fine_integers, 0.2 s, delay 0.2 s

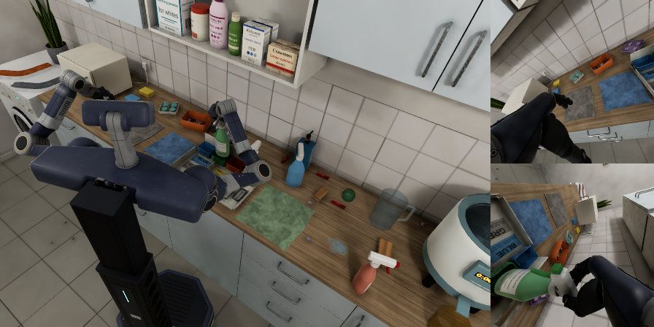R 633 -108 284, 56 -21 -80, 33 94 -1, 19, tips 15 29 124, 24 63 126, 7 63 125, -11 43 56, -22 42 50. L 444 382 342, 0 0 -100, -100 0 0, 96, tips 15 12 123, 24 -105 124, 6 -106 125, -10 -40 66, -21 -38 60. Base. Camera -545 -487 1197, 70 14 -70, 26 -96 7
63294,-10815,28368,4183,24733,-1512,1869,1533,2895,12424,2374,6257,12566,670,6270,12536,-1051,4308,5584,-2204,4154,5050,44364,38157,34166,22193,-22193,-4,9600,1512,1230,12299,2388,-10539,12435,595,-10619,12530,-1017,-3971,6630,-2142,-3846,6030,0,0,0

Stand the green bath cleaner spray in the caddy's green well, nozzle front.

63259,-10796,27735,4424,24745,-1345,366,1586,4993,11728,2185,5065,12168,603,5349,12175,-1028,4293,5568,-2134,4074,5122,44369,38142,34172,22201,-22204,0,9600,1508,1203,12307,2350,-10556,12428,551,-10621,12530,-1026,-3956,6594,-2108,-3848,6011,-7,5,1
